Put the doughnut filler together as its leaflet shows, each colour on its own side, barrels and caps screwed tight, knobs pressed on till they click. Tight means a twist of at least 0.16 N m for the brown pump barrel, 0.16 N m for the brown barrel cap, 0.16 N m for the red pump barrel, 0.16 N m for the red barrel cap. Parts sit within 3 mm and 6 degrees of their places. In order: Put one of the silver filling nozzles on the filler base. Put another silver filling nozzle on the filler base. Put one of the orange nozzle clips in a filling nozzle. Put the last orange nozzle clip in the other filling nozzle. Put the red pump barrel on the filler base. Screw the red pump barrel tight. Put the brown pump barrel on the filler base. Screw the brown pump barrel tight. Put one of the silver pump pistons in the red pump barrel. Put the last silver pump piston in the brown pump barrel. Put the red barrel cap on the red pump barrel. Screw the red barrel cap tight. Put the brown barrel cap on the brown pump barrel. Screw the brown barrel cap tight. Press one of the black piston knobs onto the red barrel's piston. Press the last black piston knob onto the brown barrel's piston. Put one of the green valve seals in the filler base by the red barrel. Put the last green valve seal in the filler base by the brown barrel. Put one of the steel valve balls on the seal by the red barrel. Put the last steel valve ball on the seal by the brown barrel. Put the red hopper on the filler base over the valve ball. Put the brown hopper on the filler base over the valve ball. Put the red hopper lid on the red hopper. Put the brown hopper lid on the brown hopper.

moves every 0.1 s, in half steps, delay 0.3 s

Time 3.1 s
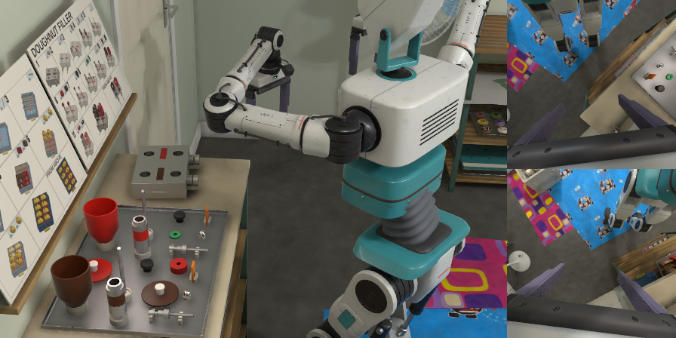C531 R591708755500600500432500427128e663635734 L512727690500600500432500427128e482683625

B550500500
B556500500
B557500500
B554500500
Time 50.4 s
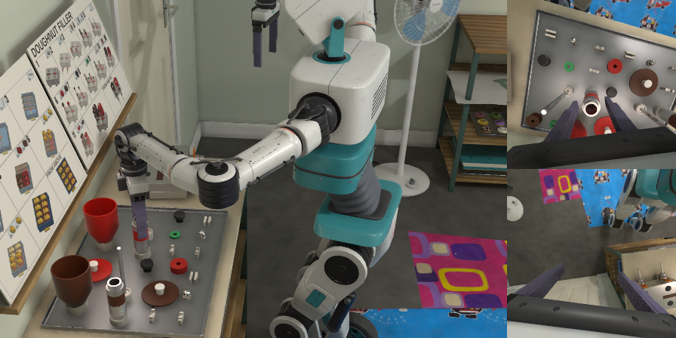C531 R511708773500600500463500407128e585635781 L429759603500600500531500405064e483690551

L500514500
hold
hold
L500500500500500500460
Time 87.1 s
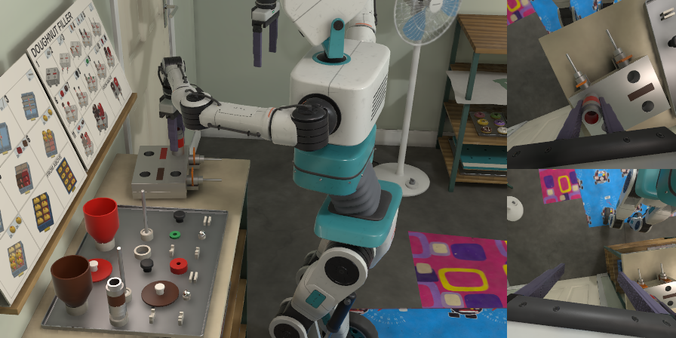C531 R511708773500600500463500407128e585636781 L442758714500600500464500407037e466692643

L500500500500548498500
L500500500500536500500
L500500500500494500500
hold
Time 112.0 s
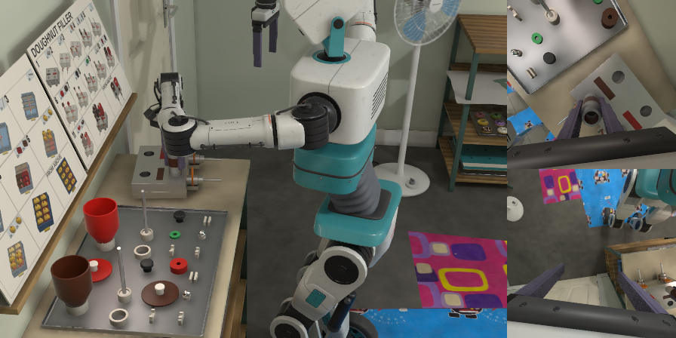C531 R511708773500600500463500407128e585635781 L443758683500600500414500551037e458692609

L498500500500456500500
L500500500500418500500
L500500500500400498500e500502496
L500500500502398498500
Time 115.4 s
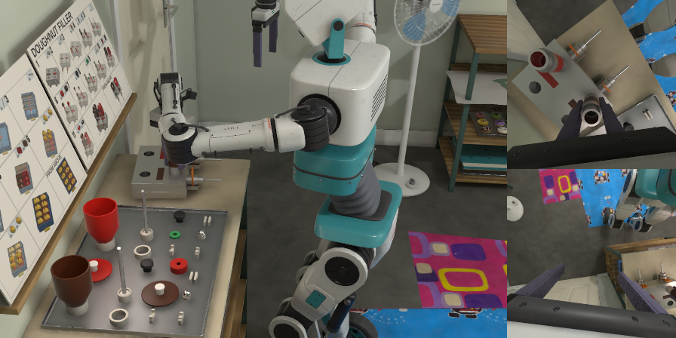C531 R511708773500600500463500407128e585636781 L443758683500600501586500450037e458697609

L498500500500602502500
L498500500500602502500
L498500502500600504500
L498500502502600504500
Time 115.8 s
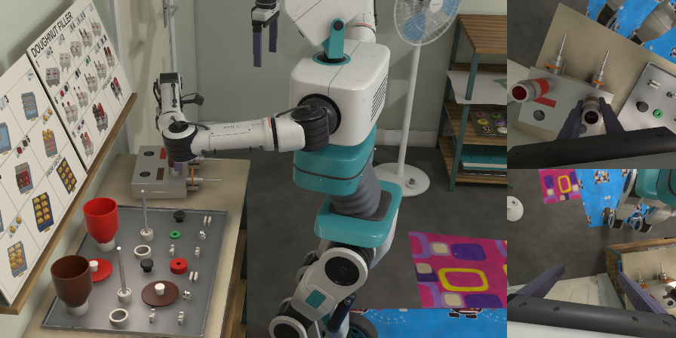C531 R511708773500600500463500407128e585636781 L443758683501600501541500409037e458695609

L498500502502602502500e498488498
L498500502502602502500
L498500502502602502500
L498500502502602502500
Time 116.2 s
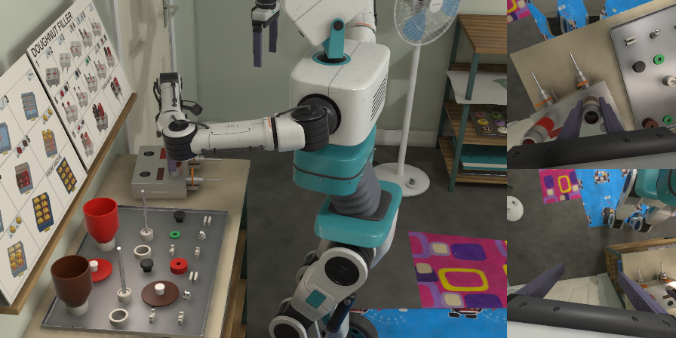C531 R511708773500600500463500407128e585636781 L443758683501600500456500410037e458693609

L498500502502600502500
L500500502502600502500e501494492
L500500502502602502500
L500500502502602502500
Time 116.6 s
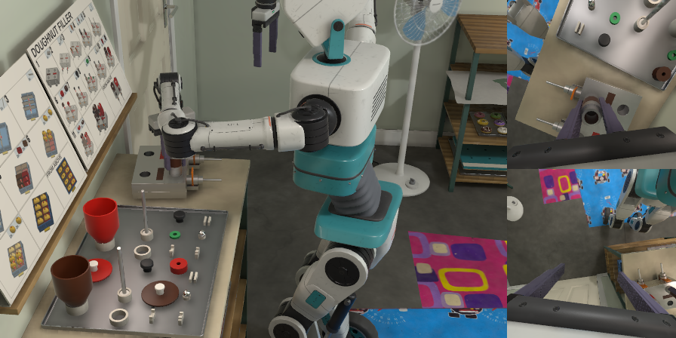C531 R511708773500600500463500407128e586636781 L443758683500600500409500459037e458693610

L500500502502594502514
L500500502502558500512
L500500502502520500500
hold
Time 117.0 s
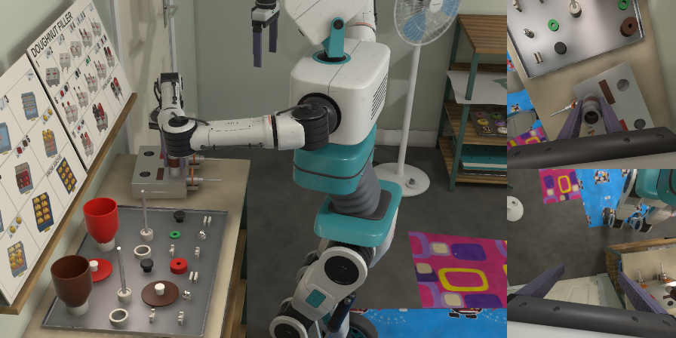C531 R511708773500600500463500407128e585635781 L443758683500600500406500534037e458692610

hold
hold
L500500498502492500500
L500500500502456500500e498494498
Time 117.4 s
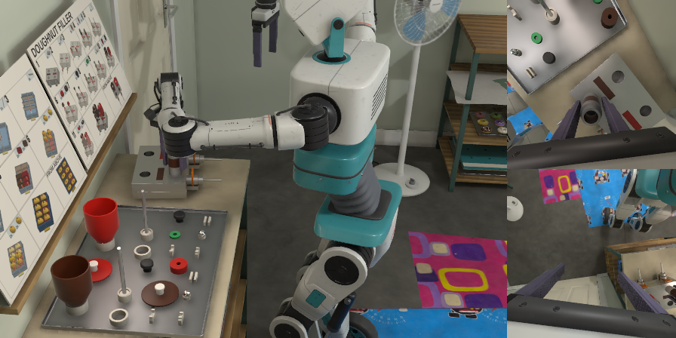C531 R511708773500600500463500407128e585636781 L443758683500600500413500550049e458692610

L500500500500418500500
L500500500500402498500
L500500500500398498500
L500500500500398500500
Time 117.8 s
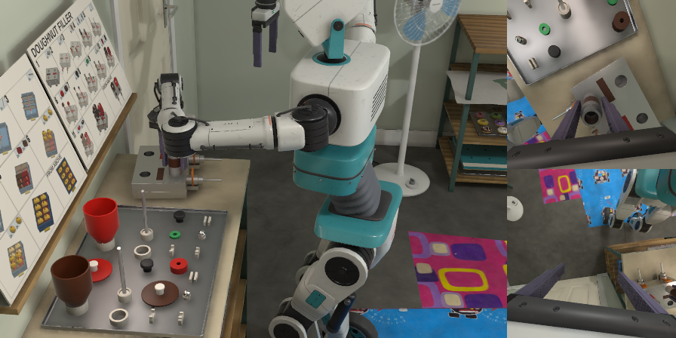C531 R511708773500600500463500407128e585636781 L443758683499600501404499528049e458692609

L500500500500400500500e500498502
L500500500500400498500
L500500500500398498500
L500502500500398500500
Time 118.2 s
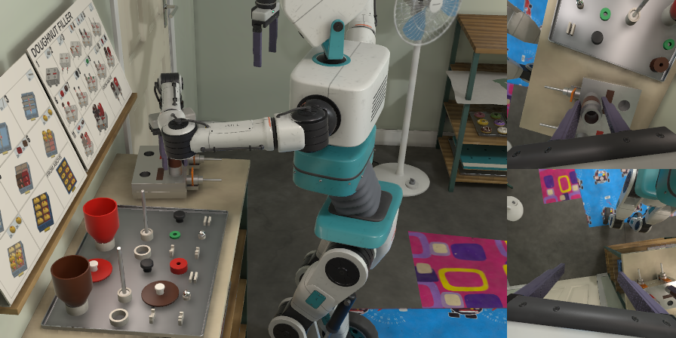C531 R511708773500600500463500407128e586636780 L443758683499600501412500452049e458693609

L500500500500398500500
L500500500502398498500e500500498
L500500500502400500500
L500500498500400500500
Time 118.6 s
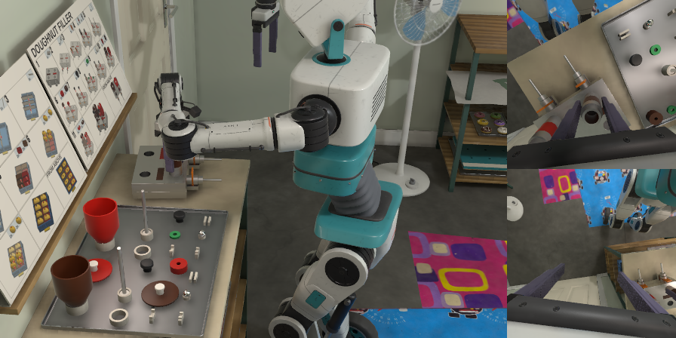C531 R511708773500600500463500407128e585636781 L443758683499600500481500402049e458695609

L500500500500398498500
L500500502500398498500
L500500500500406500500
L500500500500442500500e500500498
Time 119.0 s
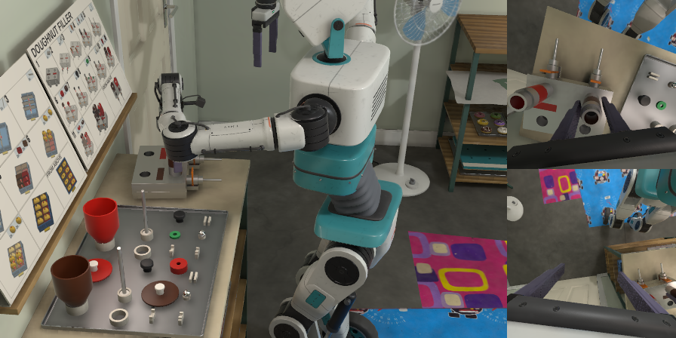C531 R511708773500600500463500407128e585636781 L443758683499600501548501412049e458695609

L500500500
hold
L500500500500500500460
L500500500500500500460
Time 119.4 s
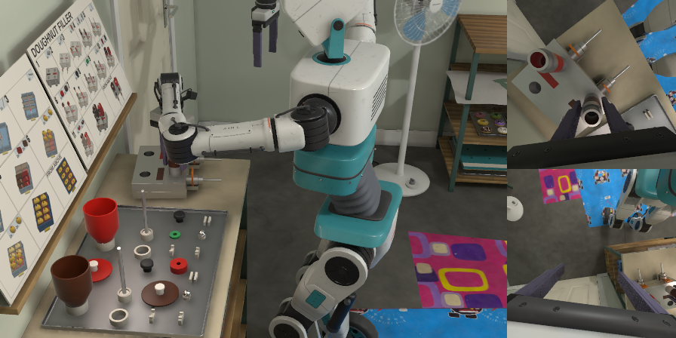C531 R511708773500600500463500407128e585636781 L443758683500600500587501450049e458696610

L500500500500500500460
L500500500500500500460
L498500500502500500490
L498500500502500500490
L498500500500500500490
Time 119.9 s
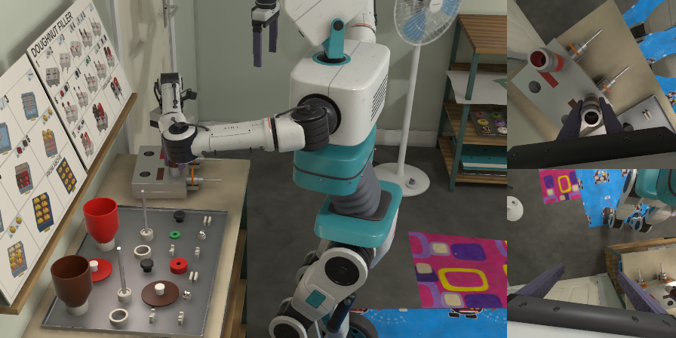C531 R511708773500600500463500407128e585636781 L443758683500600500587500451037e458696610

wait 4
L498500500500544502500
L498500500500588502500
L498500500500600502500
L498500500500600502500e498486498
L498500500500602502500
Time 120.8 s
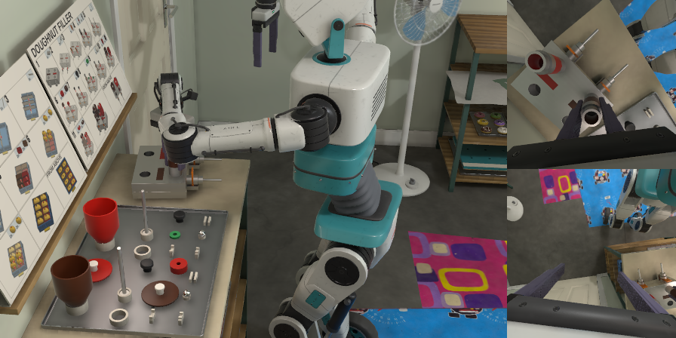C531 R511708773500600500463500407128e585636781 L443758683500600501579500439037e458696609

L498500502500602502500
L498500502502602502500
L498500502502602502500
L498500502502602502500e498488498
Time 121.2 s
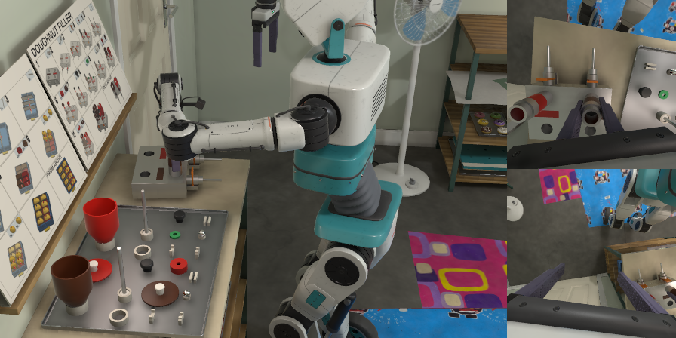C531 R511708773500600500463500407128e585636781 L443758683500600500503500400037e458694609

L498500502502602502500
L498500502502602502500
L498500502502602502500
L498500502502602502500
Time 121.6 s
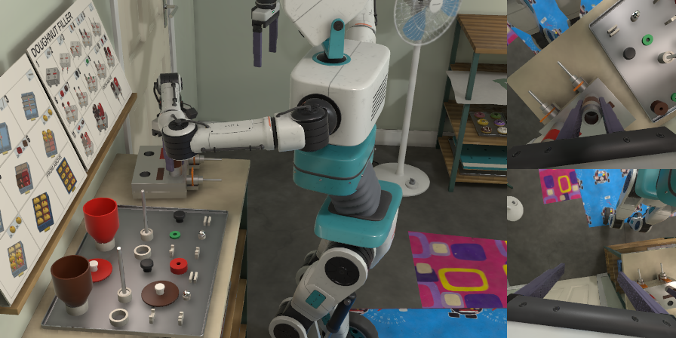C531 R511708773500600500463500407128e585636781 L443758683500600500431500427037e458693609

L498500502502602502500
L500500502502602502500e500494496
L500500502502594502514
L500500502502558500512
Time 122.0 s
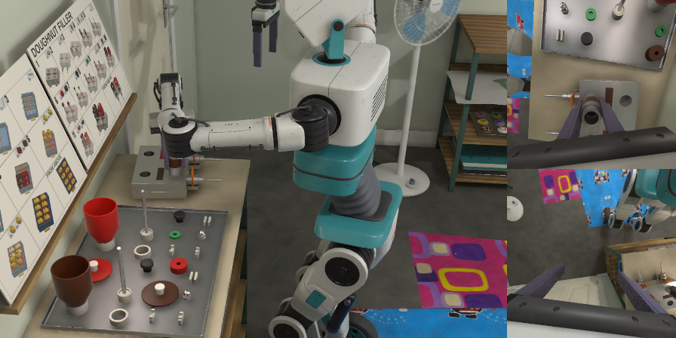C531 R511708773500600500463500407128e586636781 L443758683500600500401500487037e458693609

hold
hold
L500500500502492502500
L500500500500456500500
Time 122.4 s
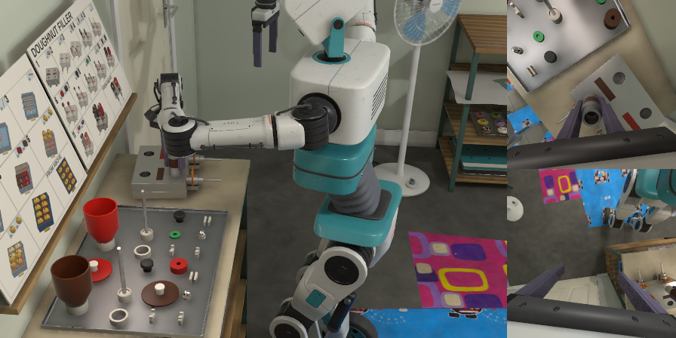C531 R511708773500600500463500407128e585635781 L443758683500600500413500549048e458692609

L500500500500418500500e500500498
L500500500500402500500
L500500500500398500500
L500500500500398498500e500500500
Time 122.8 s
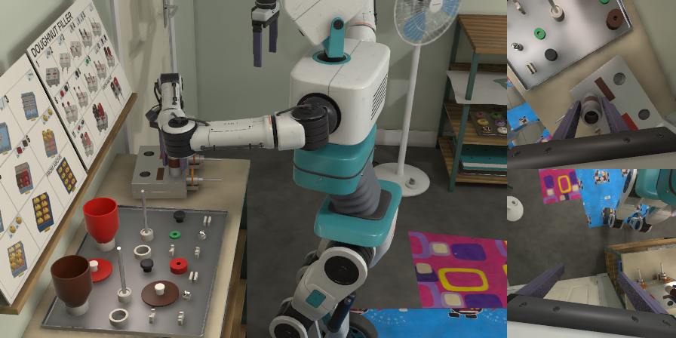C531 R511708773500600500463500407128e585636781 L443758683500600501404500528049e458692609

L500500500502400498500
L500500500500400500500
L500500500500398500500
L500500500500398498500
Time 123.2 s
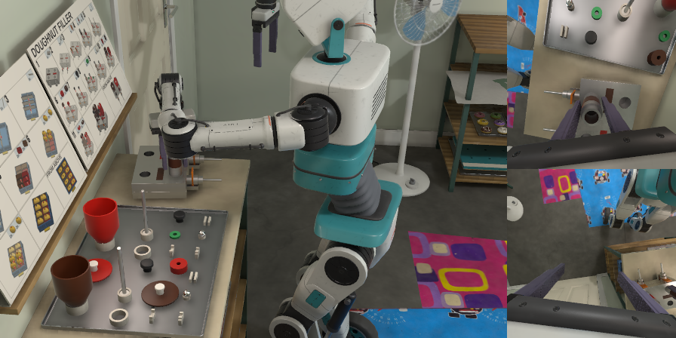C531 R511708773500600500463500407128e585636781 L443758683500600501408500461049e458693609

L500500500500398498500e500500500
L500500500500398500500
L500500500500400500500
L502500500502400498500
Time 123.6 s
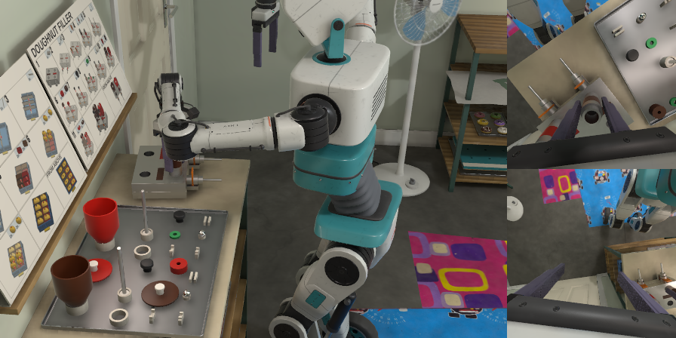C531 R511708773500600500463500407128e585636781 L443758683500600501471500404049e458694609

L500500500502398500500
L500500500500398500500e500500502
L500502500500406498500
L500500500500442500500
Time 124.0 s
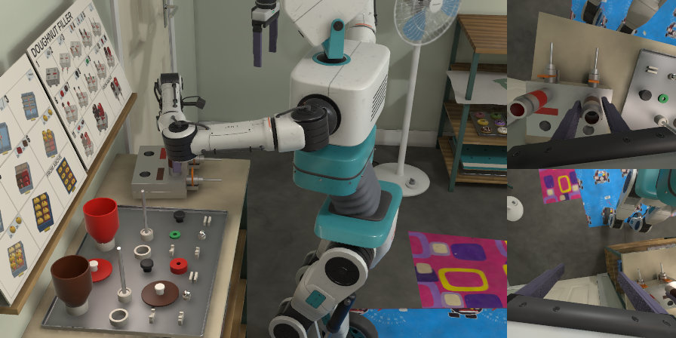C531 R511708773500600500463500407128e585636781 L443758683500600501538501408049e458696609

hold
hold
L500500500500500500460
L500500500500500500460
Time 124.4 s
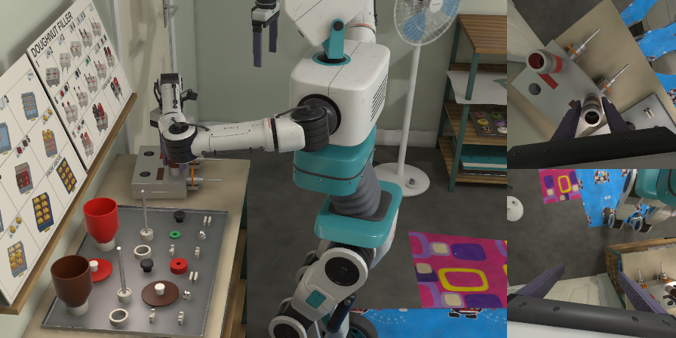C531 R511708773500600500463500407128e585636781 L443758683499600500586501449049e458696609

L500500500500500500460
hold
L500500500500500500460
L498500500502500500490
L498500500502502500490
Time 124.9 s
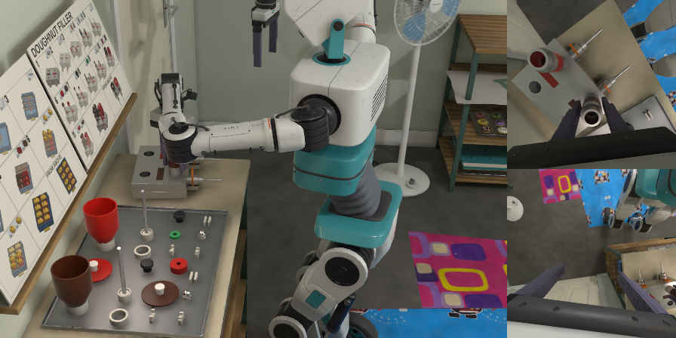C531 R511708773500600500463500407128e585636781 L443758683499600500587501450038e458696609

L498500500500500500490
hold
hold
hold
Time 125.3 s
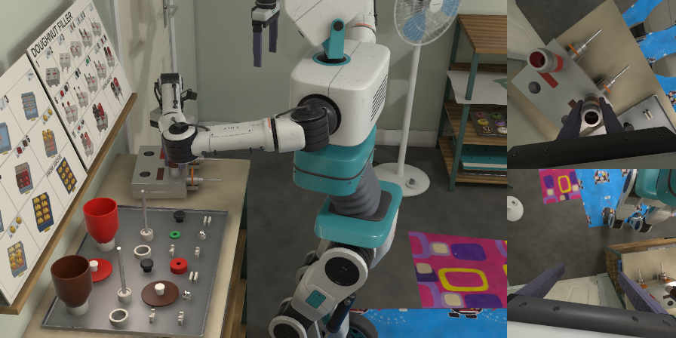C531 R511708773500600500463500407128e585636781 L443758683500600500587500450038e458696609

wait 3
L498500500500544500500
L498500500500588500500
L498500500500602502500
L498500500500602502500e498486500
L498500500500602502500
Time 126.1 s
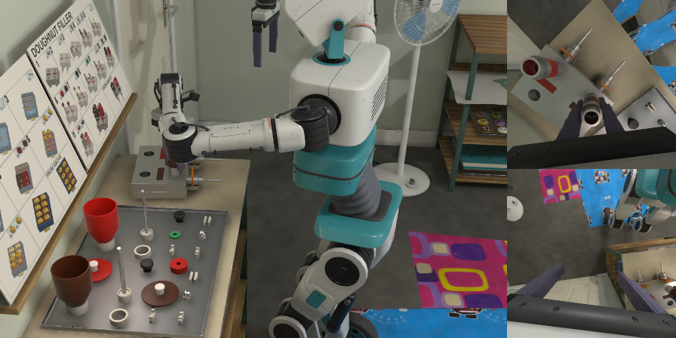C531 R511708773500600500463500407128e585636781 L443758683500600500573500431038e458696609

L498500500500602502500
L498500502500602502500
L498500502500600502500
L498500502500600502500e500492496
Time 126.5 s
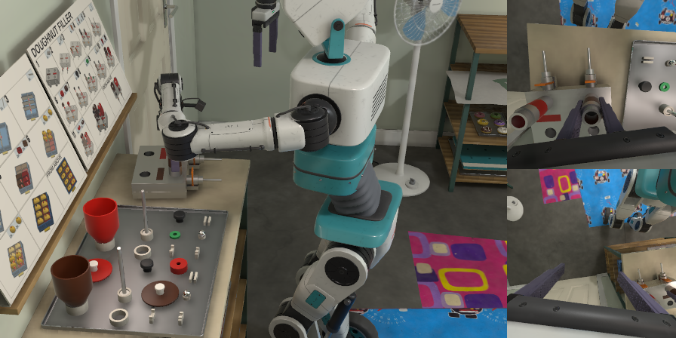C531 R511708773500600500463500407128e585636781 L443758683500600500493500400038e458694609

L498500502502602502500
L498500502502602502500
L498500502500602502500
L498500502500602502500e498488502
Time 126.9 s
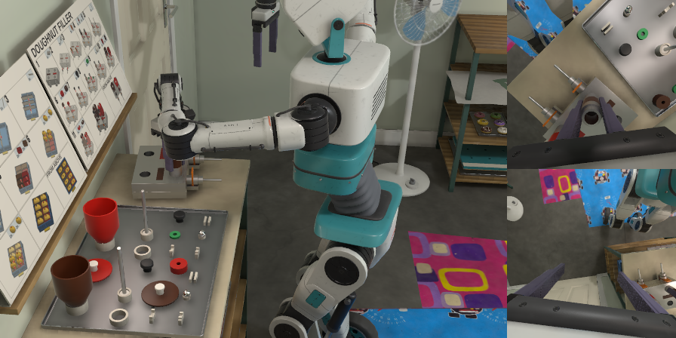C531 R511708773500600500463500407128e585636781 L443758683500600500432500427038e458694609

L498500502502602502500
L500500502502602502500
L500500502502594502514
L500500502502558502512
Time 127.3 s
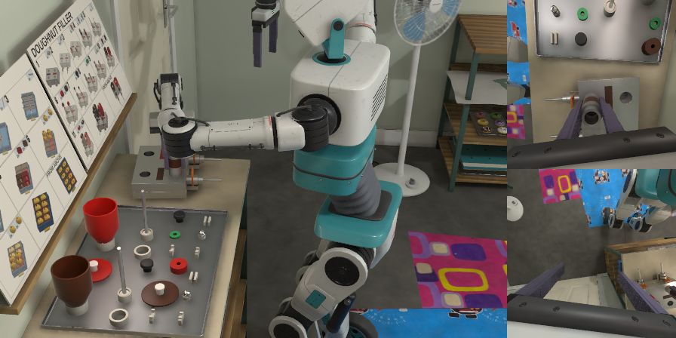C531 R511708773500600500463500407128e585636781 L443758683500600500400500497037e458692609

hold
hold
L500500500500492500500
L500500500500456500500
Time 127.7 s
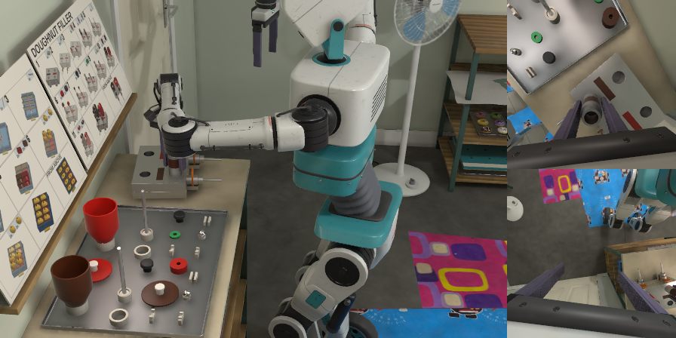C531 R511708773500600500463500407128e586636781 L443758683500600501413500550052e458692609

L500500500500418500500e500496502
L500500500500402500500
L500500500500400500500
L500502500500398498500
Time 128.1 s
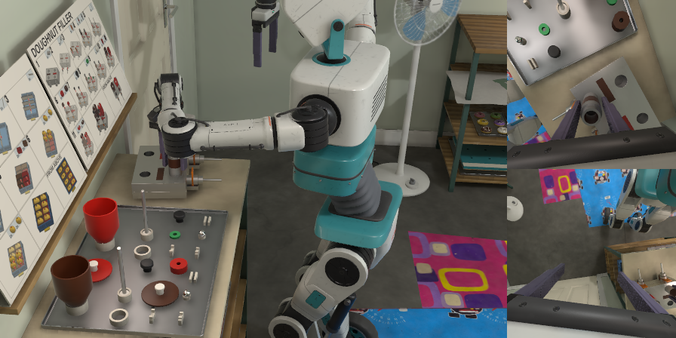C531 R511708773500600500463500407128e585636781 L443758683499600501402499519049e458692609

L500500500502398498500
L500500500502398500500e500502496
L500500500500406500500
L500500500500444498500
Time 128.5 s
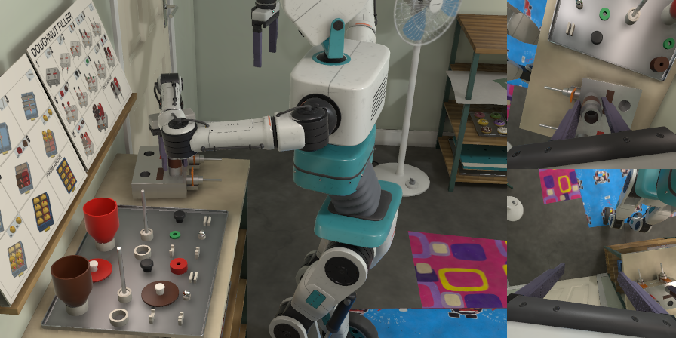C531 R511708773500600500463500407128e585636781 L443758683500600501412500453049e458693609

L500500500500482498500
hold
L500500500500500500460
L500500500500500500460
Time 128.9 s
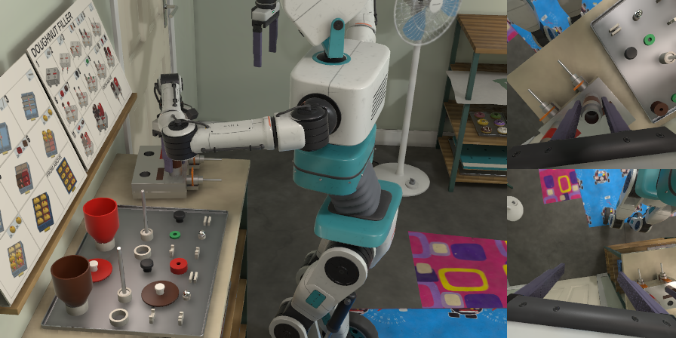C531 R511708773500600500463500407128e585636781 L443758683500600501449501414049e458694609

L500500500500500500460
L502500500500500500462
L500500500500506500500
L500500500500532500500
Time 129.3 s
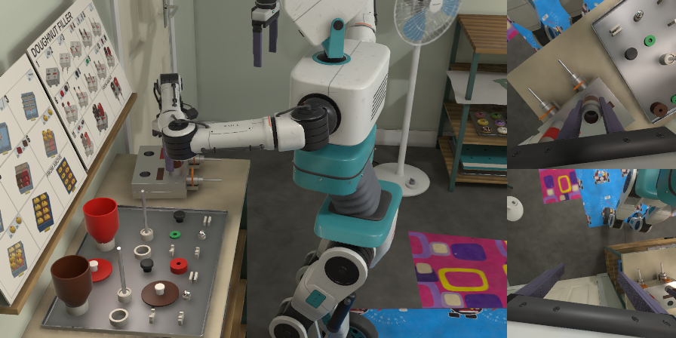C531 R511708773500600500463500407128e585636781 L443758683500600501450500413038e458694609

L500500500500560500500
L500500500500570500500
L500500500500566500500e498488500
L500500500500542500500
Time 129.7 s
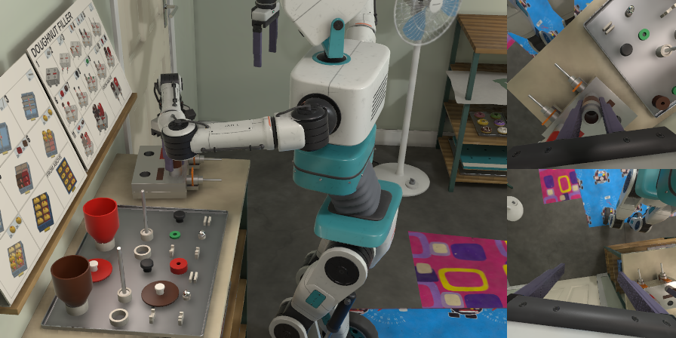C531 R511708773500600500463500407128e585636781 L443758683500600501436500423038e458694609

hold
hold
hold
L500500500500520502500
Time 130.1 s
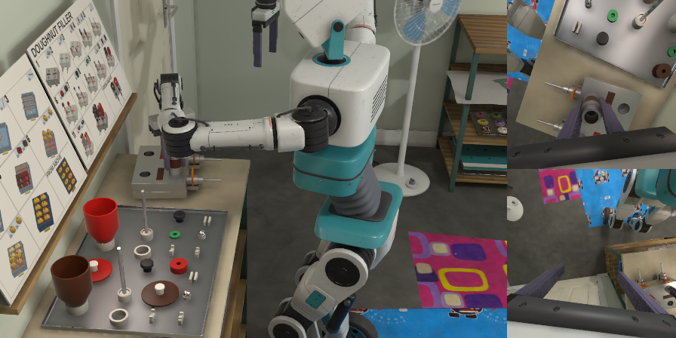C531 R511708773500600500463500407128e586637780 L443758683500600501411500454037e458692609

L500500500500542502500
L500500500500550502500
L500500500500548502500
L500500500500536502500
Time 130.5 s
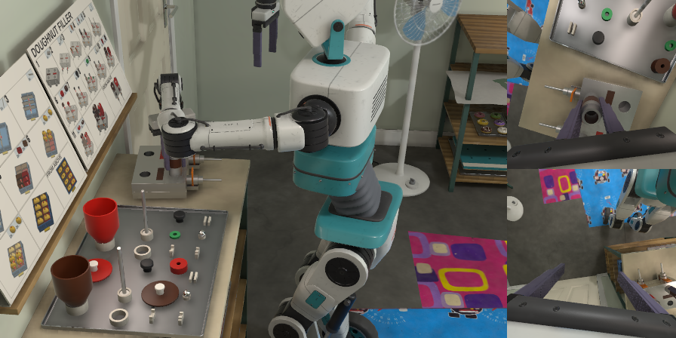C531 R511708773500600500463500407128e586637780 L443758683500600501407500464037e458692609

L500500500500522502500
L500500500500518502500
L500500500500518502500
L500500500500518502500
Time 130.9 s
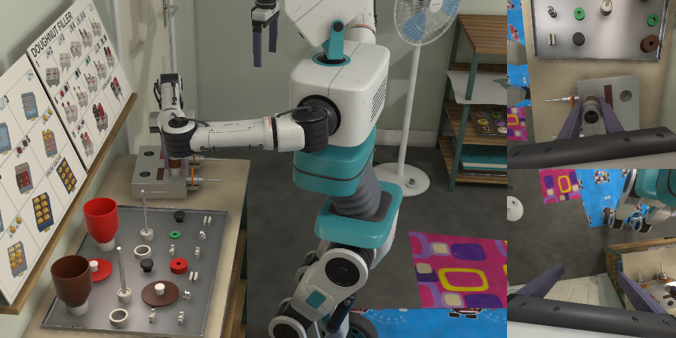C531 R511708773500600500463500407128e586637780 L443758683500600501400500494037e458693609

L500500500500498500500
hold
hold
hold
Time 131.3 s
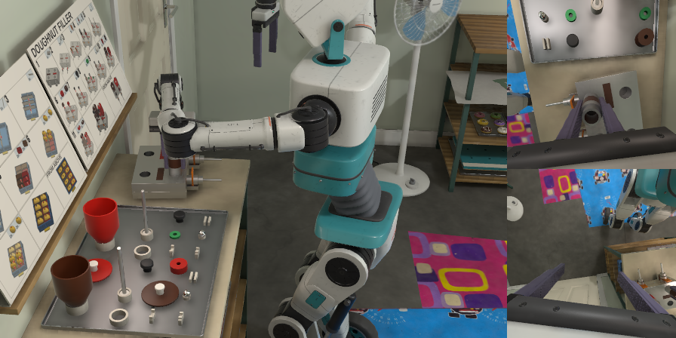C531 R511708773500600500463500407128e586637780 L443758683500600501400500501038e458693609

hold
L500500500500498500522
hold
L500498500500500500500
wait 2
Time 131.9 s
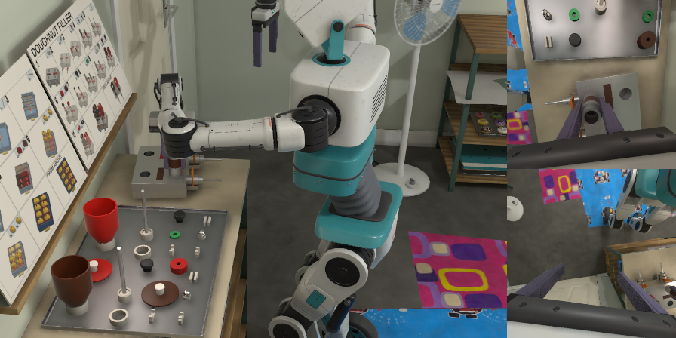C531 R511708773500600500463500407128e586637780 L443758683500600500400500497039e458693609

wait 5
L500472500
L500444500
L500428498500498500500
L501422490500494500474
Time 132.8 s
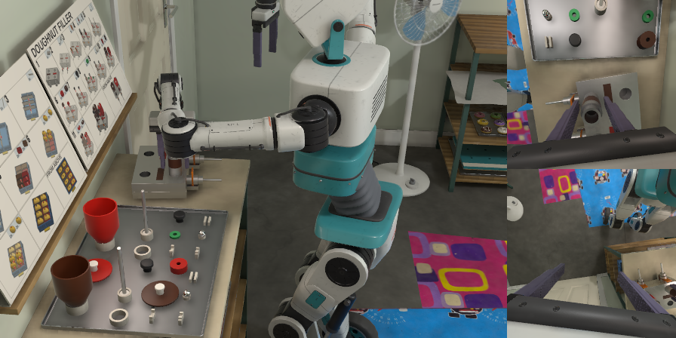C531 R511708773500600500463500407128e586637780 L443757683500600500400500497060e458692609

L500432458500474502500
L499450424500452504500e504472430
L499470403501440506500e510484409
L501486398504438504500e520494397
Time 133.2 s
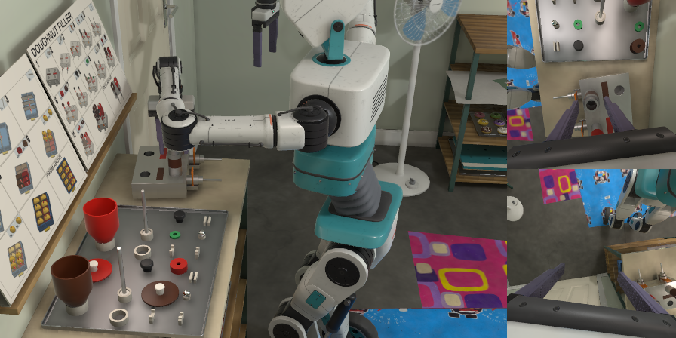C531 R511708773500600500463500407128e586637780 L443743682500600501400500495060e458686609

L504502396504438504500
L502510394504436504500
L502512394504436504500
L502514394504436504500
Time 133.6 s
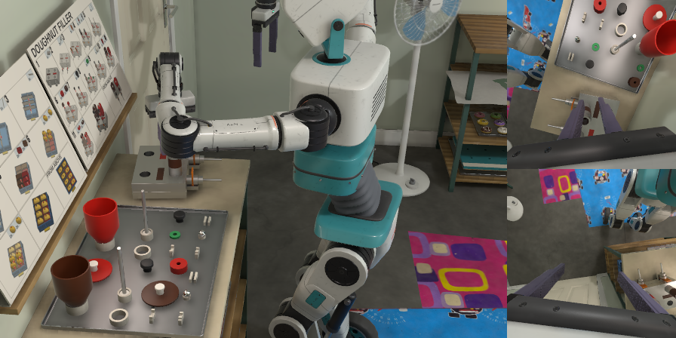C531 R511708773500600500463500407128e585636781 L443735663495600502411496455034e460682589

L495514401504436504500
L482514412504438504500
L460516432506438505500
L444514453505440507500
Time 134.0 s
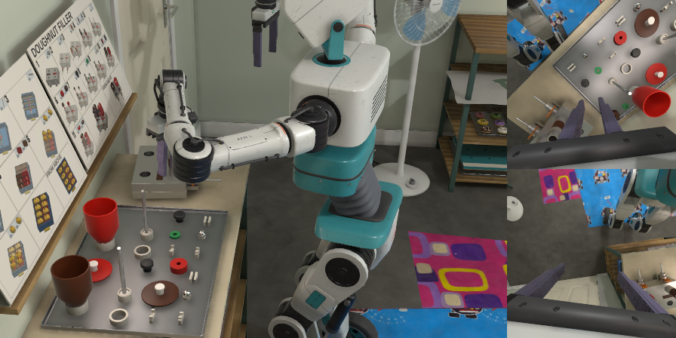C531 R511708773500600500463500407128e586637780 L444738639489599502444495418034e470685567

L442512473504452504500
L451510487504466504500
L472506497502482504500e493496505
hold
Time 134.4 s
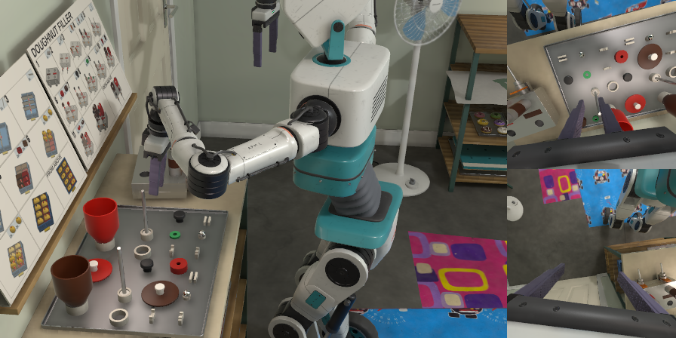C531 R511708773500600500463500407128e586637780 L436741623485599500489498401034e478687556

hold
L500500500
Re500490504 Le502490498
L498512500
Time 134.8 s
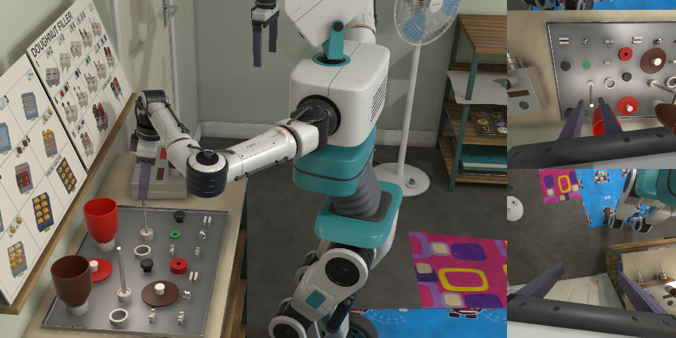C531 R511708773500600500463500407128e586636780 L429742622483599499505500400034e477686558

L496524500
L496526500
L498518500
L498510500
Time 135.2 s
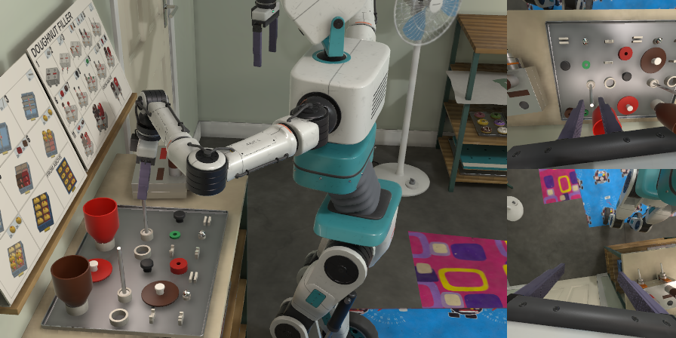C531 R511708773500600500463500407128e585635781 L429743622483598499505500400034e477685557

hold
L500500500
L502500500500500500466
hold
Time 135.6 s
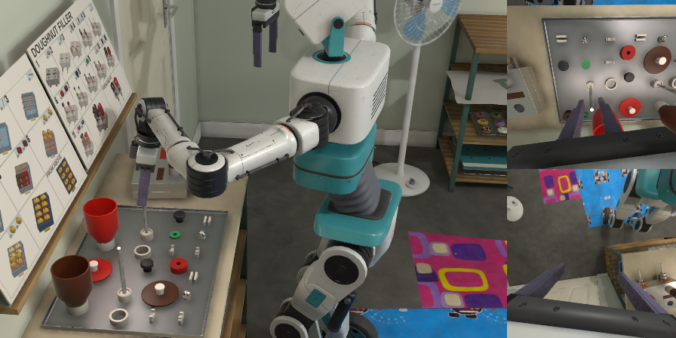C531 R511708773500600500463500407128e585635781 L428747622483599499505500400034e477687557

L500500500
hold
hold
hold
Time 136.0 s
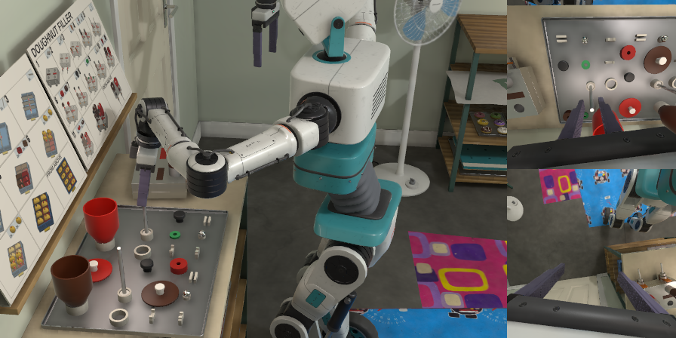C531 R511708773500600500463500407128e585635781 L428747622483598499505500400034e477687557

hold
hold
L500474500
L499450506
L505444533
